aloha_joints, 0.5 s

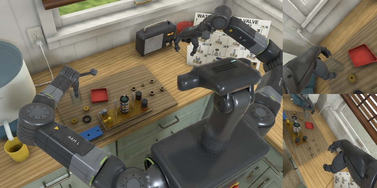R joints 91 67 -64 106 -88 79 -172, 458 -292 302, 0 -1 -100, 85 52 0, 52, tips 15 13 124, 24 80 125, 6 81 125, -10 40 66, -22 39 60. L joints 99 31 -117 74 -103 41 -134, 641 186 107, 0 0 -100, -99 14 0, 63, tips 15 -8 124, 24 -86 125, 7 -86 126, -10 -42 63, -22 -39 57. Torso joints 357. Base. Camera -178 337 994, 55 -36 -75, -50 -87 5
[1.734, 0.550, -2.037, 1.288, -1.802, 0.722, -2.341, 0.66, 0.015, -0.008, 0.124, 0.024, -0.086, 0.125, 0.007, -0.086, 0.126, -0.010, -0.042, 0.063, -0.022, -0.039, 0.057, 1.582, 1.177, -1.118, 1.855, -1.538, 1.372, -3.000, 0.54, 0.015, 0.013, 0.124, 0.024, 0.080, 0.125, 0.006, 0.081, 0.125, -0.010, 0.040, 0.066, -0.022, 0.039, 0.060, 0.357, 0.000, 0.000, 0.000]

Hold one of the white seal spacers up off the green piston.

[1.866, 0.608, -1.938, 1.465, -1.631, 0.826, -2.599, 0.49, 0.015, -0.020, 0.124, 0.024, -0.077, 0.125, 0.006, -0.078, 0.125, -0.010, -0.040, 0.064, -0.021, -0.039, 0.058, 1.582, 1.177, -1.118, 1.854, -1.538, 1.372, -3.001, 0.54, 0.015, 0.014, 0.124, 0.024, 0.080, 0.126, 0.006, 0.080, 0.125, -0.010, 0.040, 0.066, -0.021, 0.039, 0.060, 0.357, 0.000, 0.000, 0.000]
